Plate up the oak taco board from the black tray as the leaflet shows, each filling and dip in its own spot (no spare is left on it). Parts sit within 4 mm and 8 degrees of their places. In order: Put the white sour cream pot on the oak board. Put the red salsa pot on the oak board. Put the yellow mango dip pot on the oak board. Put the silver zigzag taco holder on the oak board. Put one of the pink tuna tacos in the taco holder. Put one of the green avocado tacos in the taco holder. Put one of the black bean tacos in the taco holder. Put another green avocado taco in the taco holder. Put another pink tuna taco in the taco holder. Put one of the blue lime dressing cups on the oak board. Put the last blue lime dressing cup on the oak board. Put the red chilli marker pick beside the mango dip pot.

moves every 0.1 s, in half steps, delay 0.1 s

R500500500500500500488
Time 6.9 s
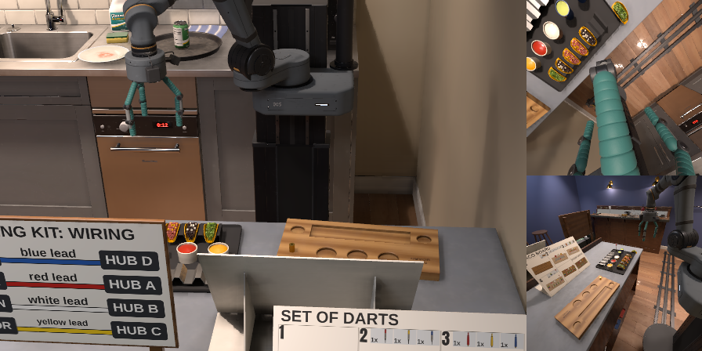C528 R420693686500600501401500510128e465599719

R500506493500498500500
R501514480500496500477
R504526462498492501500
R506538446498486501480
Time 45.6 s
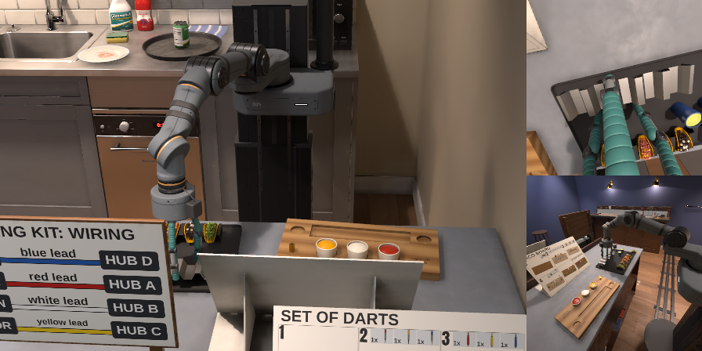C528 R442746604500600492410496456079e460651662

R554434518498500501500
R581452526498502501500
R598472530498504501500
R600486533
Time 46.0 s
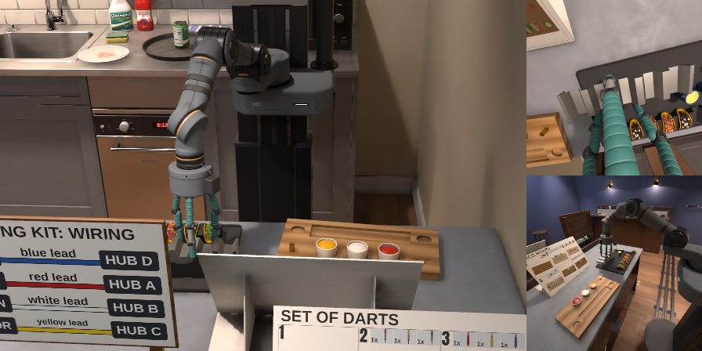C528 R455734608499599489410494457079e467634666

R601496535500502500500
R600496533498502501500
R600496533498504501500
R602496532
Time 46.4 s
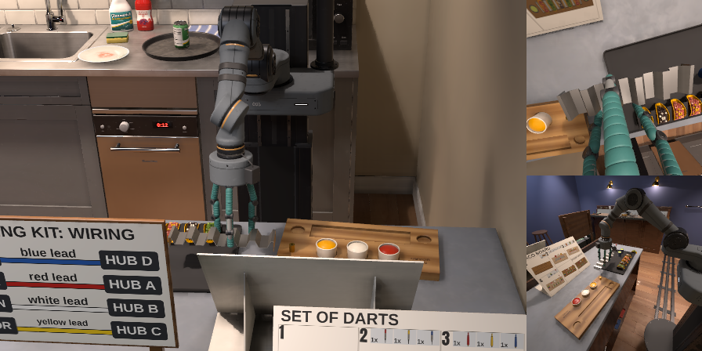C528 R477732615498599487409493459079e481623670

R600498533498502501500
R600498533498502501500
R600496533498502501500
R602496532
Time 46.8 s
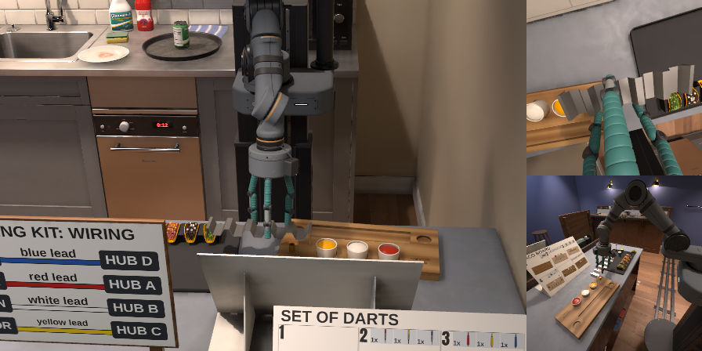C528 R499732622497599486408491462079e496617673

R602498532499502503500
R600498533498504501500
R600496533498504501500
R600496533498502501500
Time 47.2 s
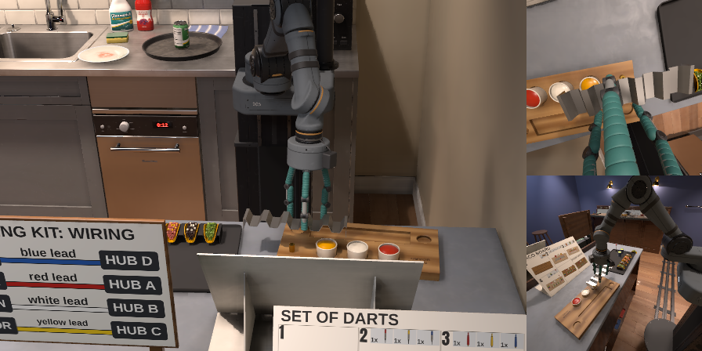C528 R521732628495599484407490464079e512614677

R602498532498502501500
R600500531498502501500
R599504532498502501500
R594514532496502500500
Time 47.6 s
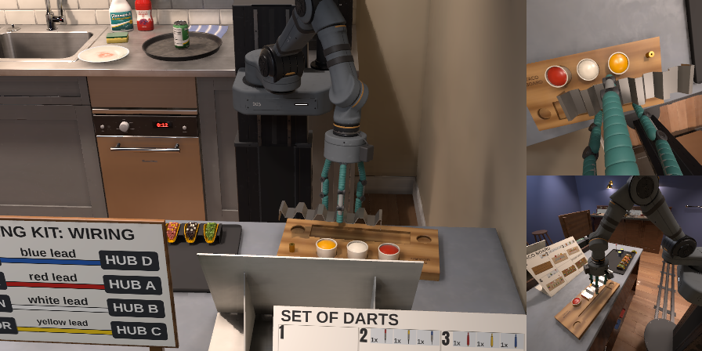C528 R543732635494598483407488466079e528614682

R578532526496502500500
R557544518
R531542508
R512532504
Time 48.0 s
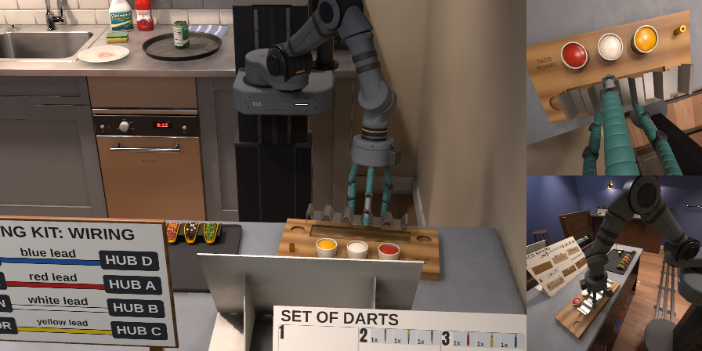C528 R559739640493598481406487467079e543619684

R502516503
hold
R500498500
hold
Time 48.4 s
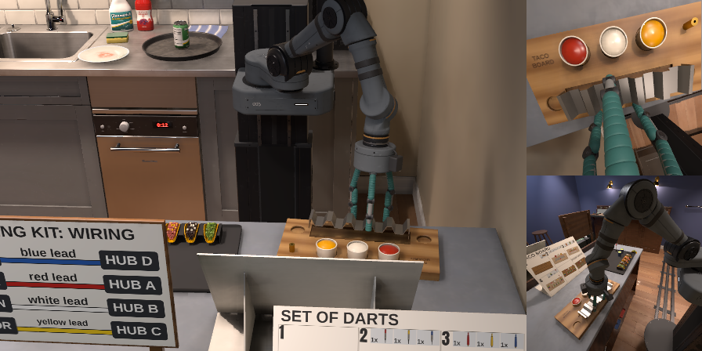C528 R560742640494598481406488467079e545621682

hold
R501500497
R502504496500502500500
R501510497
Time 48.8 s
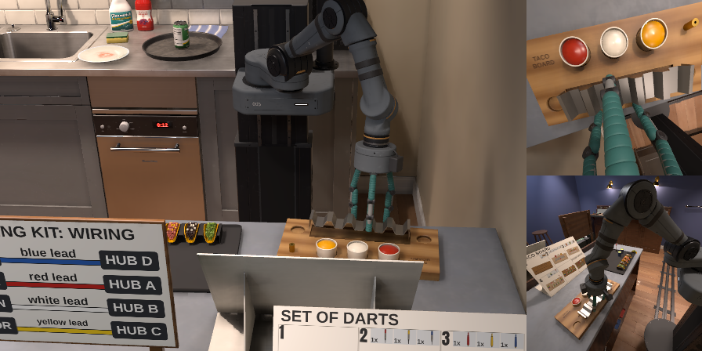C528 R560743640494598481406488467079e545622682

R500514500
R500514500
R500510500
R502504499
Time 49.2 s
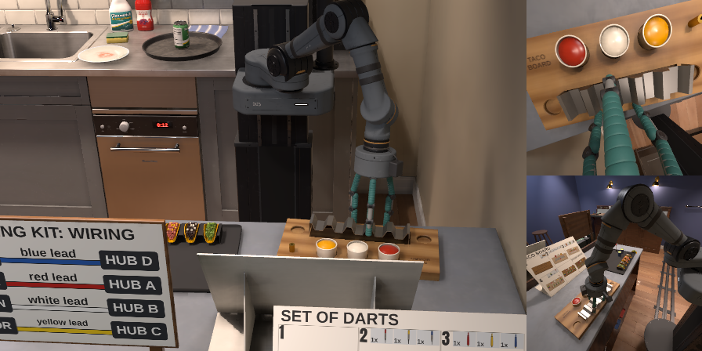C528 R560746640494598482406488468079e546624681

hold
R503500501
R506500501
R504502500499500498500
R500504500498498497500
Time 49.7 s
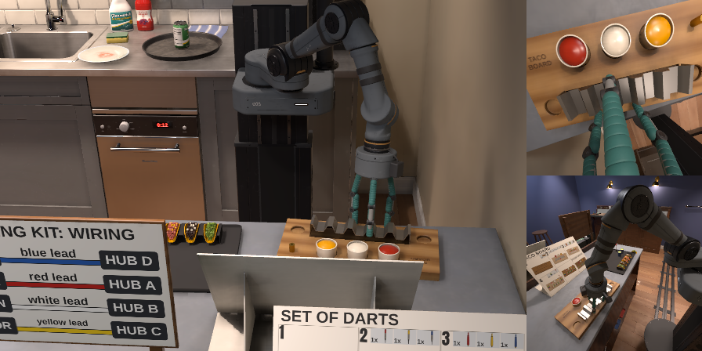C528 R560746640494598481406488468079e546624681

R499502503501500497500
R499502506
R499502503507500500500
R498502501513498499500
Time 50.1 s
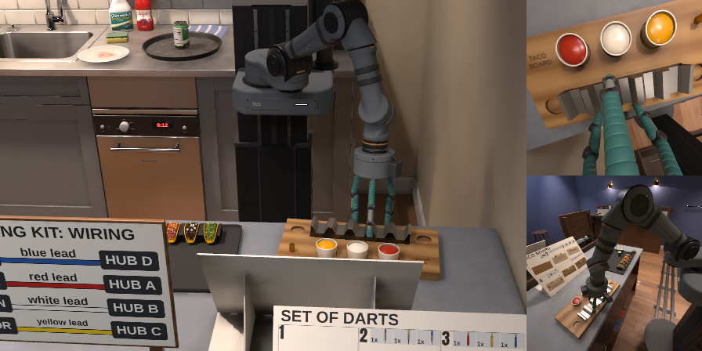C528 R561747640496598481406490468079e545624680

R500504496515500497500
R500504496512500497500
R501500497506500498500
R500500500502500499500
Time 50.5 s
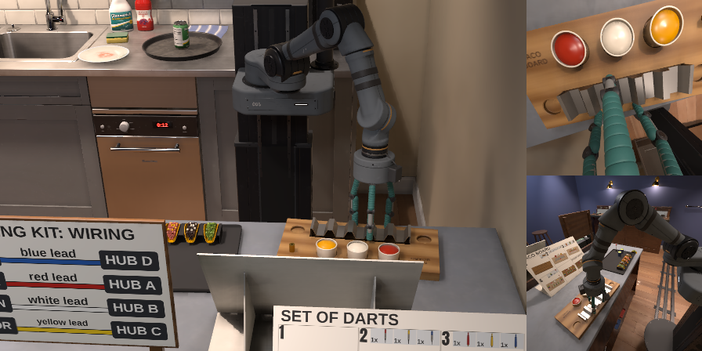C528 R560747640498600491406495467079e543627677

hold
hold
R500500500500500500513
hold
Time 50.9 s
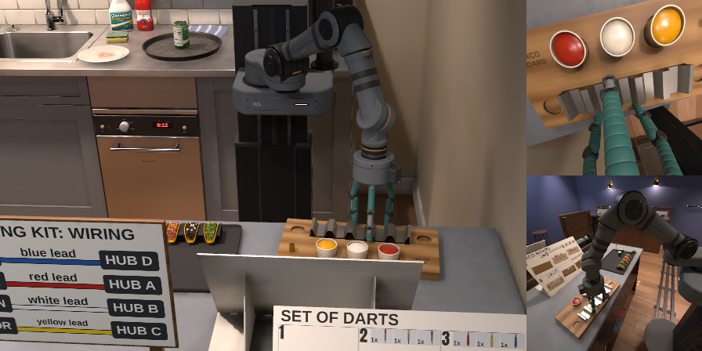C528 R560748640499600492406496467079e542627677

hold
hold
hold
hold
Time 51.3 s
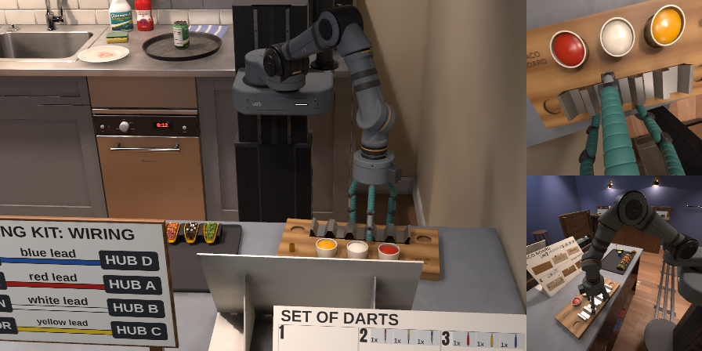C528 R560747639499600492406496467092e542627677

R500482500
R496462500500502500488
R474448505500506500500
R446444509502512499476
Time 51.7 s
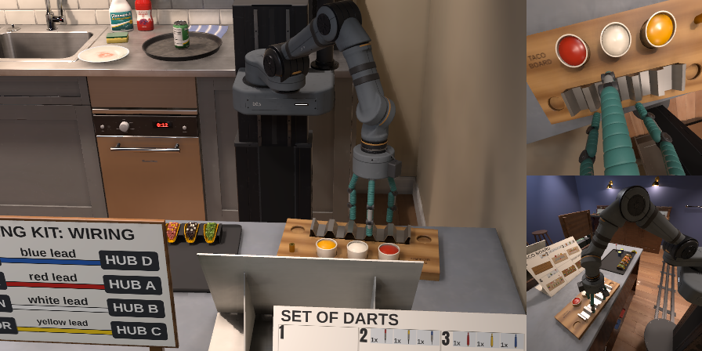C528 R559742640499600491405496468090e541624678

R417458511502518499500
R396478512502522499475
R390492514504522500500
R388498515504522500481
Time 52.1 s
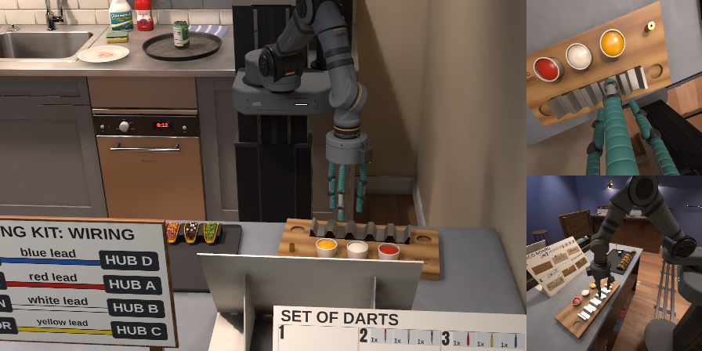C528 R541734642499600492402497481058e529615681

R388500515503524501500
R389500516503524501500
R391500515502524499500
R390500514502522499500
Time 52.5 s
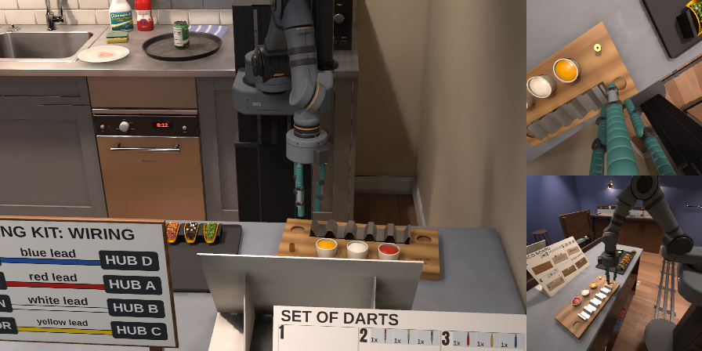C528 R517734646498600494400498499043e513611681

R388498515503522501500
R389500516504524500500
R388500515502524499500
R388500515502524499500
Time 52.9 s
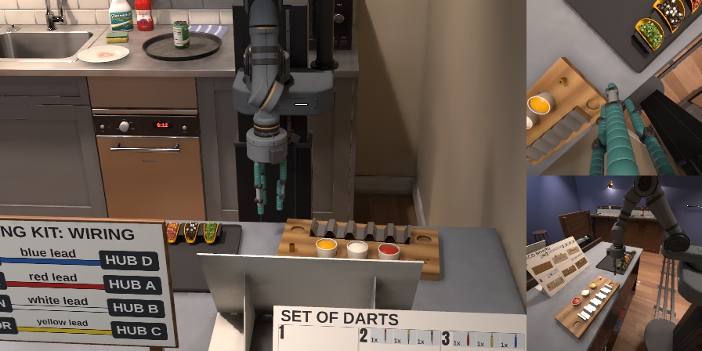C528 R492734649499600496401499516043e496609682

R388498515503524501500
R390498514503522501500
R391500515503522501500
R390500514502524499500
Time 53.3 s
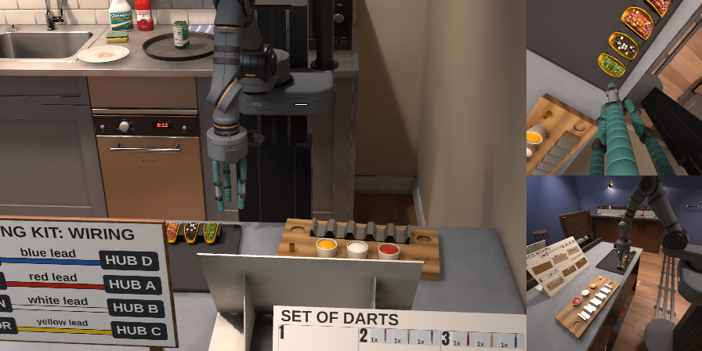C528 R468734653499600498406500533044e479609684

R388500515502522499500
R391502515500520500500
R402510513501520502500
R417518511503520501500
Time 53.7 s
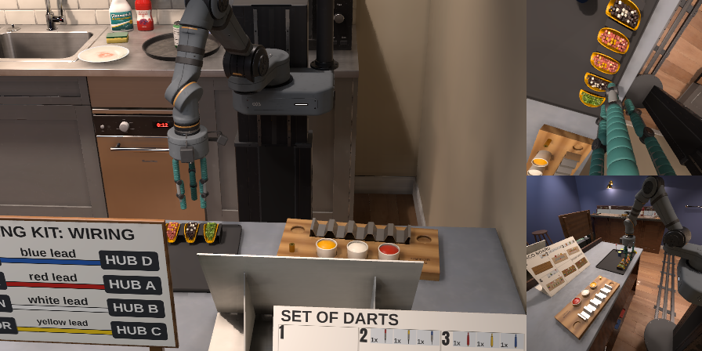C528 R444734656500600499412501548044e462611687

R445522507500514500500
R471522502498508501500
R489514502
R498504501501500502500
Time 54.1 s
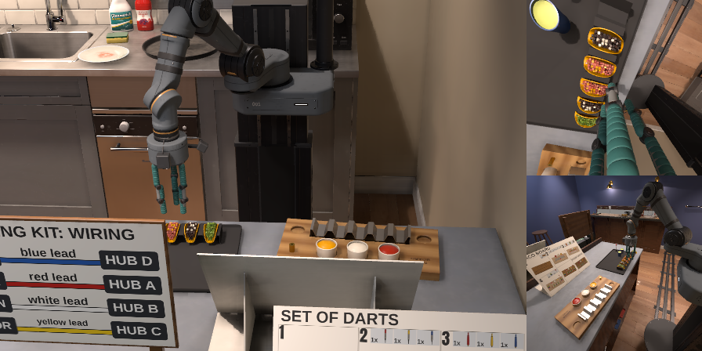C528 R434739658500600499417501556044e452616687

hold
R502500499
hold
hold
R502500499
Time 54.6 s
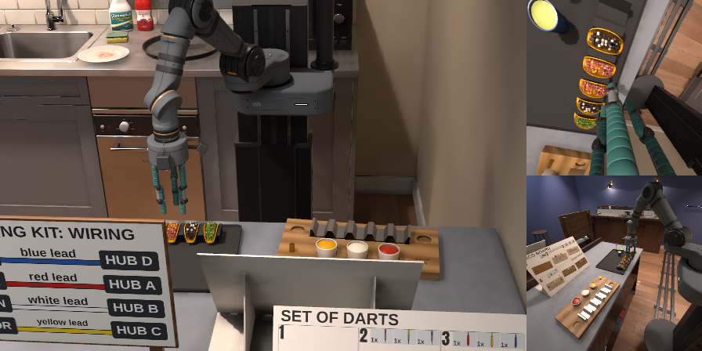C528 R434739658500600500417500556043e452616686

hold
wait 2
R502512499
R501522497
R500526493
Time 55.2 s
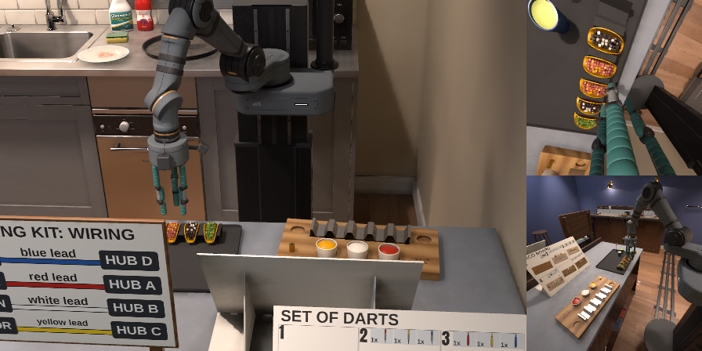C528 R434740658500600500417500556044e452617686

R500526488
R500516486
R500506486
R499502491
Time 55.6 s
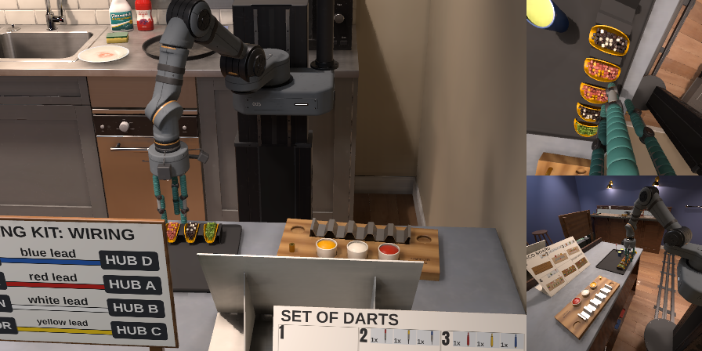C528 R434745656500600500417500556044e451621682

R500500496
hold
R500500500500502500492
hold
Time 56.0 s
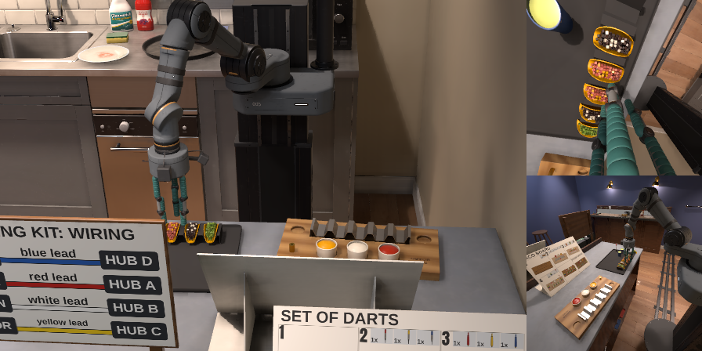C528 R434745654500600500417500556044e451621681

hold
R500500500500500500492
hold
hold
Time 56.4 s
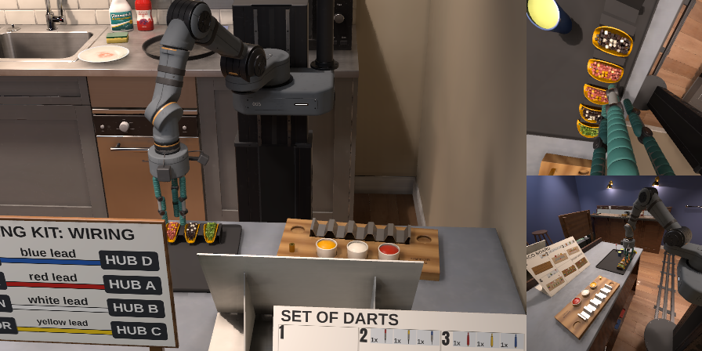C528 R434745654500600500418500557037e451621681

hold
hold
R500482500500500500508
R503464501
R523450499
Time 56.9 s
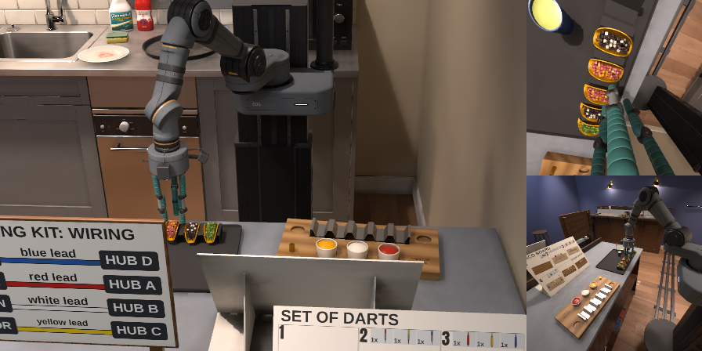C528 R434743654500600500418500557037e451620682

R548444497
R577456494500502500506
R599476491
R608490490
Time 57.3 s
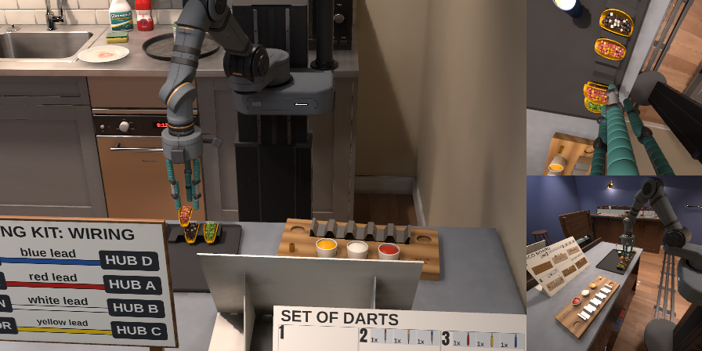C528 R446733653500600499418500557037e461612686

R608494490502502499500
R607496493
R607498493500502500500
R608498490500502500500
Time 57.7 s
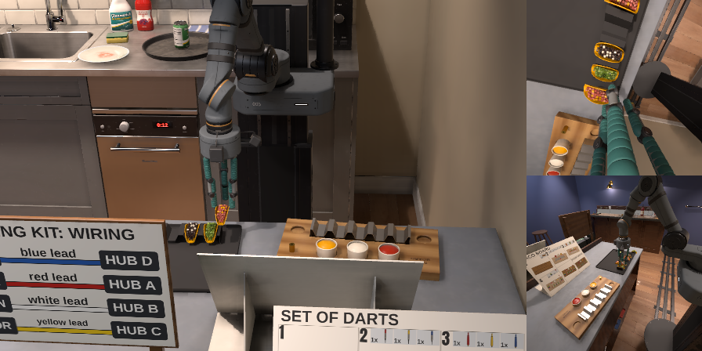C528 R470731651499600500419500558037e477609685

R608498490501502497500
R609498492501502497500
R607498493
R606498491500502500500
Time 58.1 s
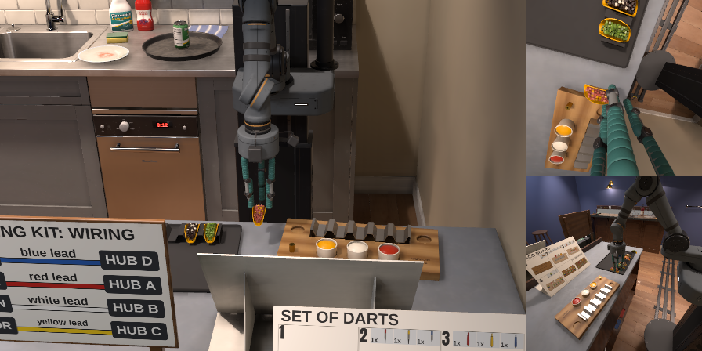C528 R494731649500600500420500560037e493608683

R608498490
R608498490499502498500
R609498492
R608496490499502498500
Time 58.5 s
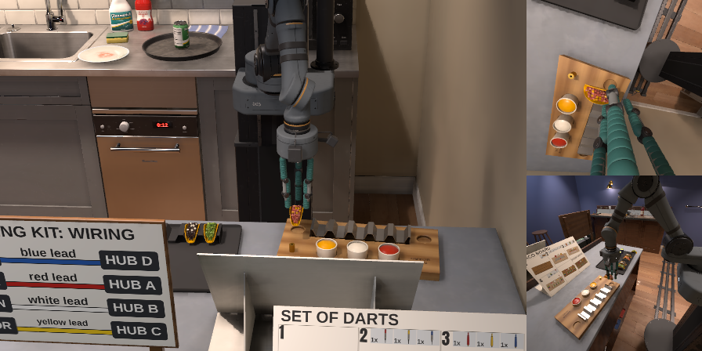C528 R517731647500600500421500561037e509609682

R608496490500502500500
R608498490500504500500
R607498493
R607498493499502498500
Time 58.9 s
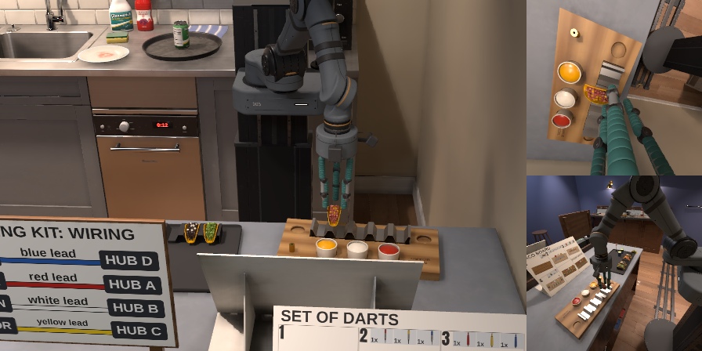C528 R541730644499600500422499563037e525613682

R606498491
R608498490
R606502491499502498500
R596510491
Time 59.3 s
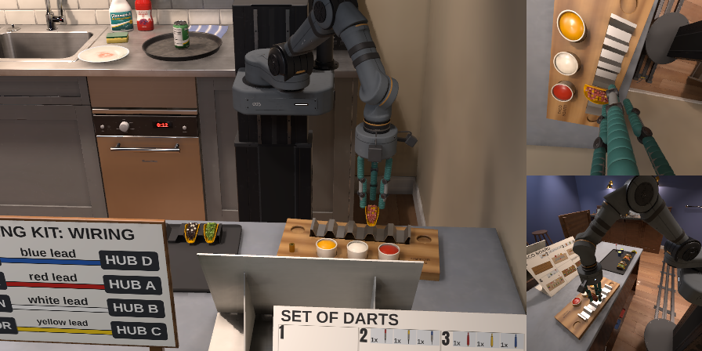C528 R564730642499600500423499564037e540618682

R580516491499502498500
R553520494
R528522496
R509514499
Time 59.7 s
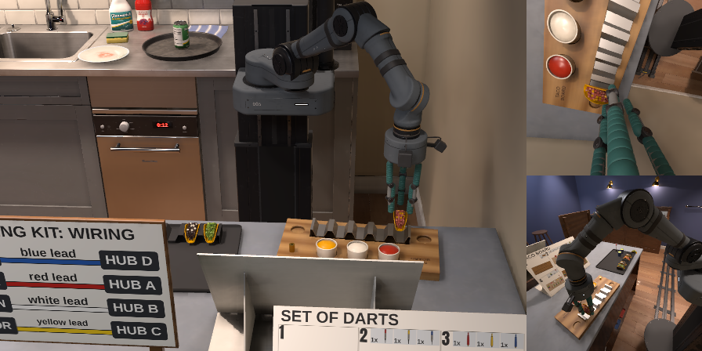C528 R579733641499600500424499565037e551626681

R502504499
hold
hold
hold
hold
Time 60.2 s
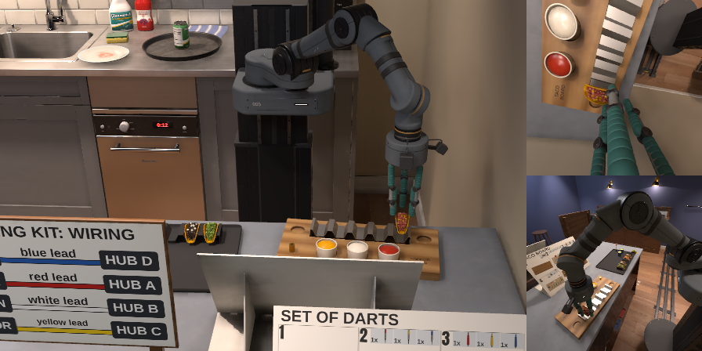C528 R580735641500600500424500565037e552628681

hold
R498500501
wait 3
R499510498
R499522498499502498500
R499526498
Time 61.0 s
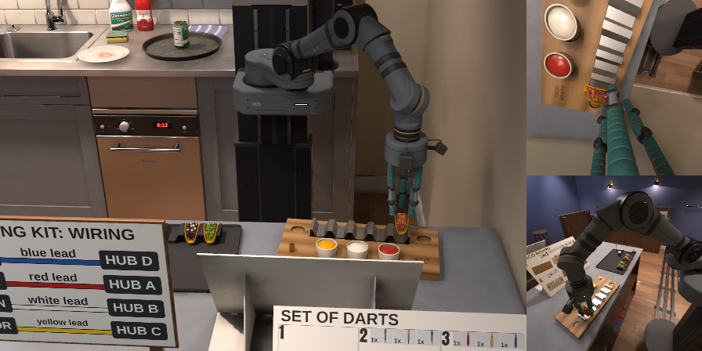C528 R580735641500600500424500565037e552628681

R497524499500500500500
R500520500
R500518500
R500512500
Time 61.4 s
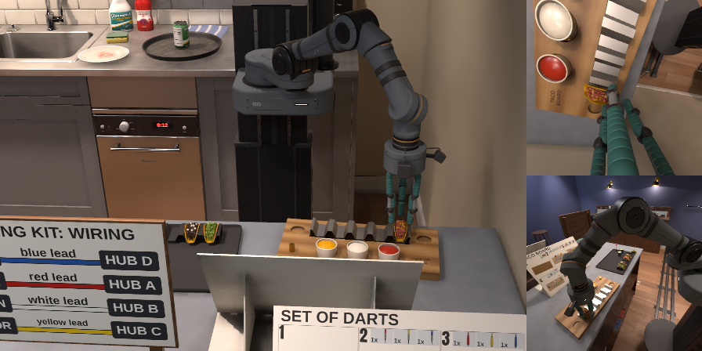C528 R579741641500600500424500565037e552631679

hold
hold
R500500500500500500510
R500500500500500500506
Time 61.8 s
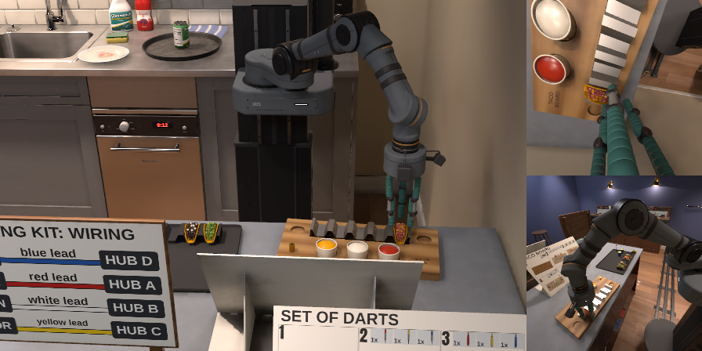C528 R579742641500600500424501565037e553631679

hold
hold
hold
hold
R502490506
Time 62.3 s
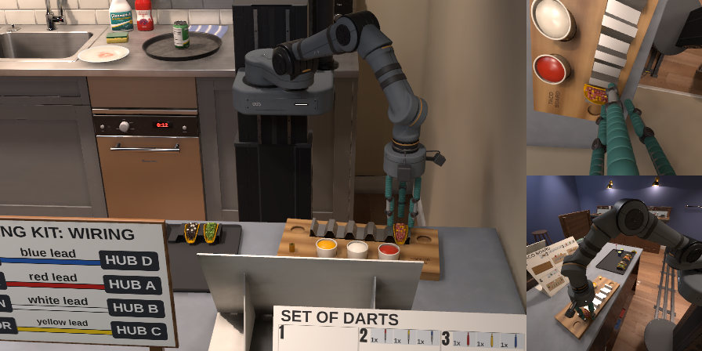C528 R579742641500600500424501565043e553631679

R499478513
R487468513
R470464509500498500500
R436474508
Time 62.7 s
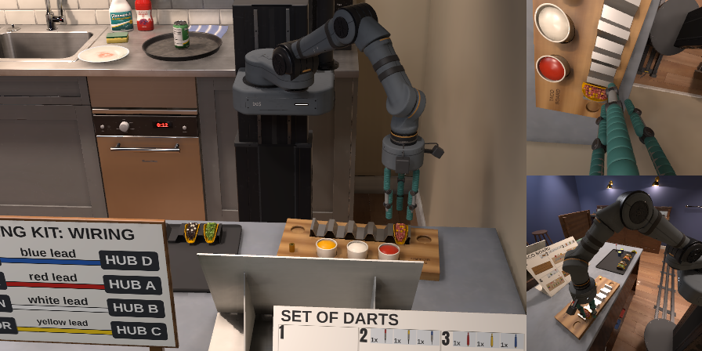C528 R578737643501600499424501565043e551627681

R408490509
R392498510503498501500
R391500511501496502500
R392502510501496502500
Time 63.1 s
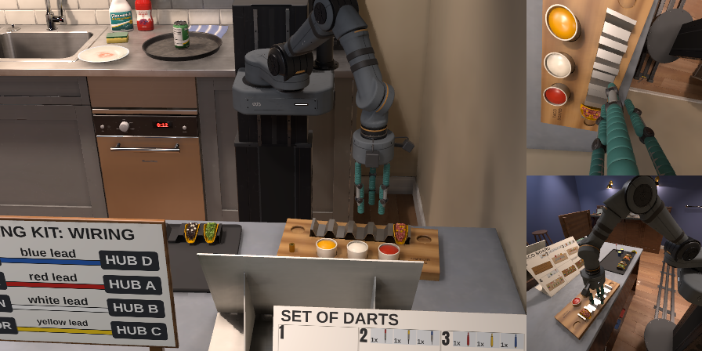C528 R558735645501600499423501564043e540619682

R393504512
R393504512501498502500
R392502510501496502500
R391502511
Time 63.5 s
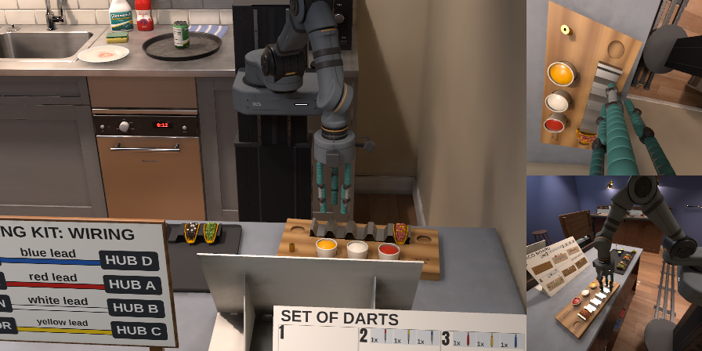C528 R534735648501600499421501562043e525614681

R392502513501498502500
R393502512500496500500
R393502512
R392502510501498502500
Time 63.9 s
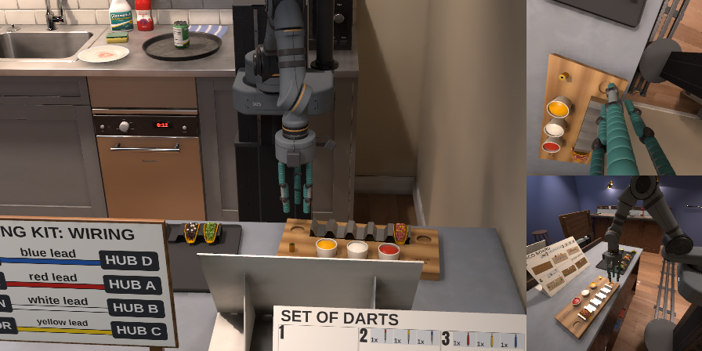C528 R511736650501600499420501560043e509611681

R392502510501498502500
R393504512501496502500
R392504513
R393502512501498502500
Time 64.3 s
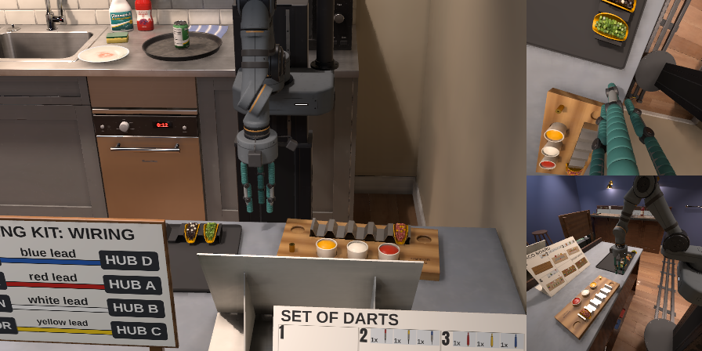C528 R487736653501600500418501558043e492610681

R395502510
R404506509498498501500
R417510508
R441512505501498502500
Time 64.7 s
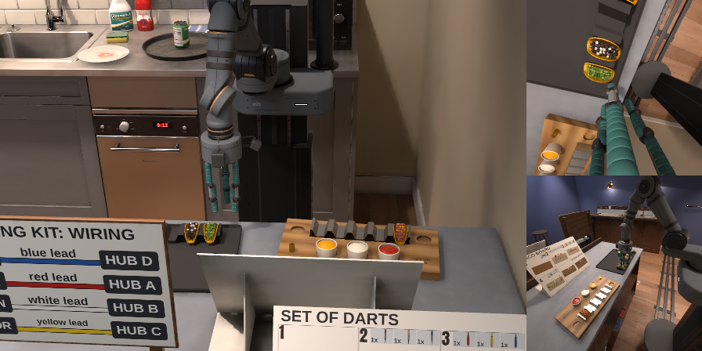C528 R466737655501600500417501556043e475611683

R465512501501498502500
R484508501
hold
hold
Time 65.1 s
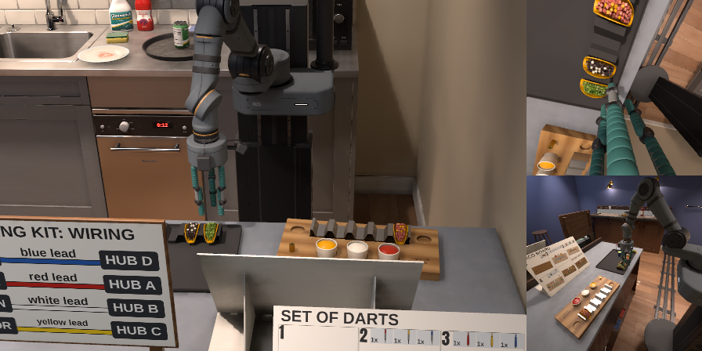C528 R459739656500600500417500556043e468613682

hold
hold
hold
R502510499
R501522497
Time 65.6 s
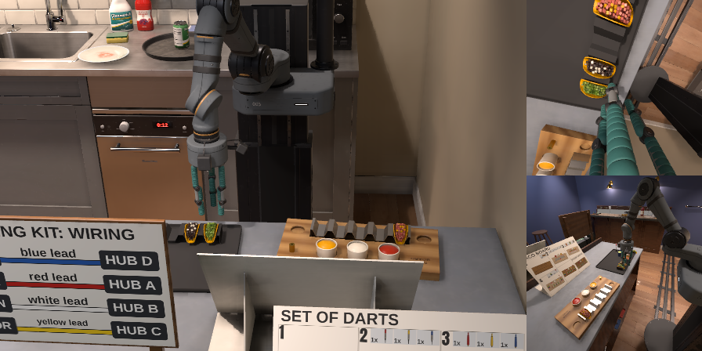C528 R459739656500600500417500556043e469613682

R500528493
R500526488
R500516486
R500506486
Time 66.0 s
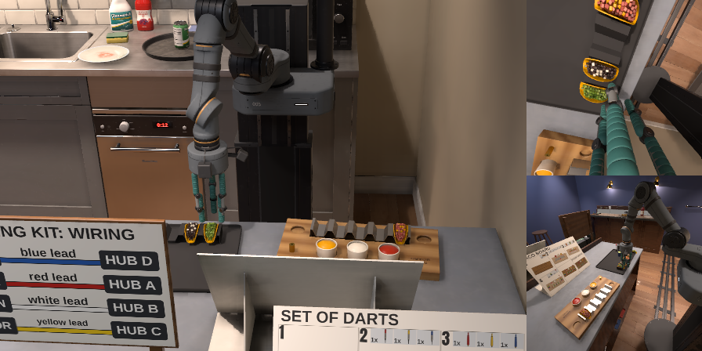C528 R459745655500600500417500556043e468617678

hold
hold
R499498498
R499498498500502500492
